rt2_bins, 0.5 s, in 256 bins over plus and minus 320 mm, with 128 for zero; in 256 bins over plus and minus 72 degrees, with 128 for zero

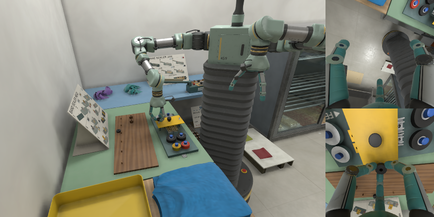R 389 -350 101, 0 0 -100, 100 0 0, 21, tips 0 -16 146, 19 10 146, -15 10 146. L 435 122 361, 0 0 -100, 0 -100 0, 142, tips 0 82 147, 71 -41 147, -71 -41 147. Base. Camera 1268 94 674, -80 -38 -46, -41 91 -4

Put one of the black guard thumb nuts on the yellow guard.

0 128 128 124 128 128 128 244 128 128 128 128 128 128 128 128 128 128 128 128 128 128 128 0 128 128 128 128 128 128 128 128 128 128 128 128
